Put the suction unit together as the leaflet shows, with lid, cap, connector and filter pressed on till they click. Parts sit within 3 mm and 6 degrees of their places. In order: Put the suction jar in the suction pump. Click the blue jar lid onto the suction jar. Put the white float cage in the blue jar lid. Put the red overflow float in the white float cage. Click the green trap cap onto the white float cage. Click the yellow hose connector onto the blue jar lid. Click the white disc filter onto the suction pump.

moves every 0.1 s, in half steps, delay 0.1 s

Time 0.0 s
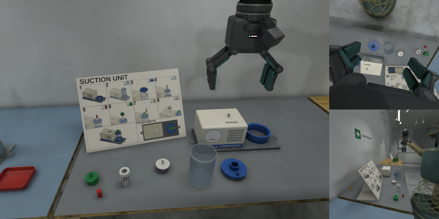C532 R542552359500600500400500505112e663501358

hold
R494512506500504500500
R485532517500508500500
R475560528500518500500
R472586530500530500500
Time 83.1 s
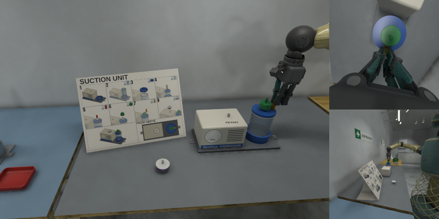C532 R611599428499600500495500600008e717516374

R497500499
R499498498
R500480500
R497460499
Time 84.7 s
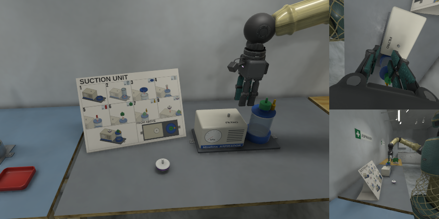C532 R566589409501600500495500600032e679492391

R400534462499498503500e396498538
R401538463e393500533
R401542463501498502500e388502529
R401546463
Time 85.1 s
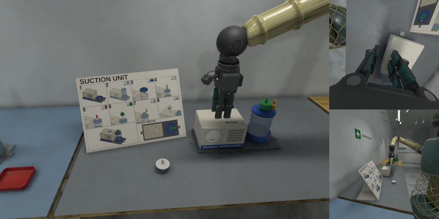C532 R545596401500600500493500600032e656490398

R404548464500498500500
R406552465
R409556465499498503500
R410560467
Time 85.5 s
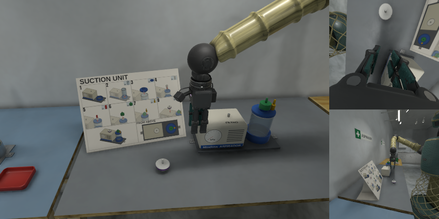C532 R527605393501600500492500600032e630492403

R417566470
R422570471
R439560479
R460544485
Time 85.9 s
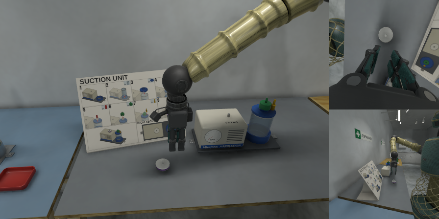C532 R506620385500600500491500600032e608500404

R481524493
hold
R498500501
hold
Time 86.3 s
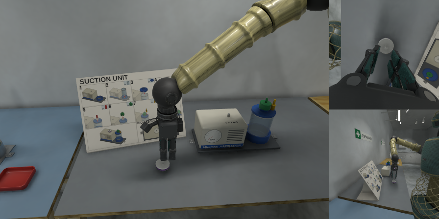C532 R501626383500600500491500600032e601503405

hold
hold
hold
R501500502
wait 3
R499512498500498500492
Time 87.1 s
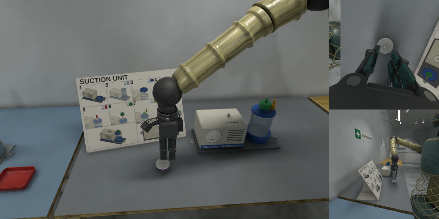C532 R501626383500600500491500600032e601503405

R499524498
R500534500
R500534500
R501532497
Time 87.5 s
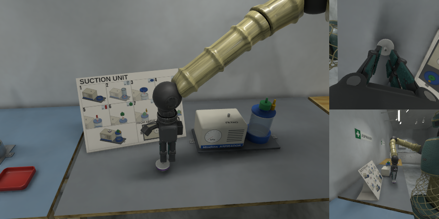C532 R501629383500600500490500600024e600506405

R501526497
R500514500
hold
R500500500
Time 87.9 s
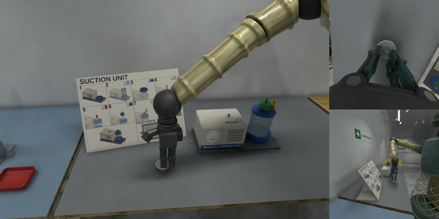C532 R501636383500600500490500600024e598509406

R500500500500500500476
hold
R500500500
hold
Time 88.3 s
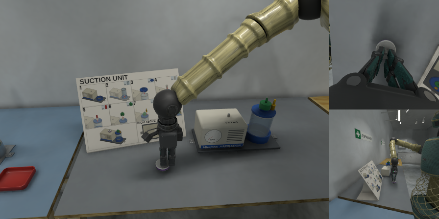C532 R501636383500600500490500600007e598509406

hold
hold
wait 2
R500478500
R503454501
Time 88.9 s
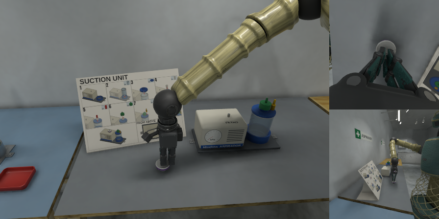C532 R501635383500600500490500600006e598509406

R514426508
R529412515
R547410525
R563420531
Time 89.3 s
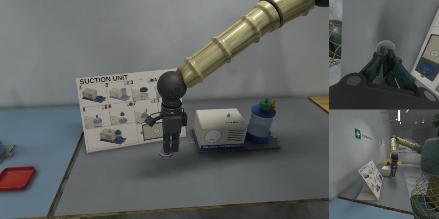C532 R505619386499600500490500600006e606501405

R572430539
R577438543
R584448546
R588456546
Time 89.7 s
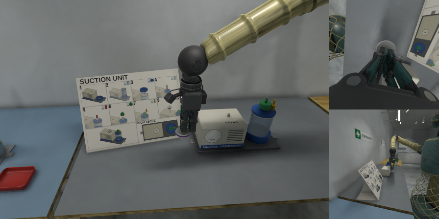C532 R521605395499600500490500600006e627493403

R590462549
R592468551
R592476551
R594480551
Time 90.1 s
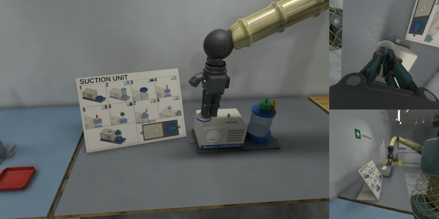C532 R540597405499600500490500600006e649492400

R594486551
R594492551
R594502551
R589510550
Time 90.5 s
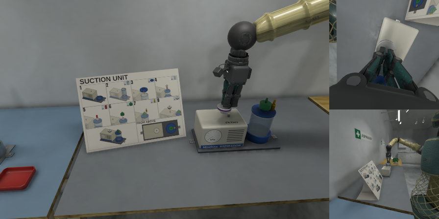C532 R561594417499600500490500600006e670495396

R572514539
R549516528
R523510514
hold
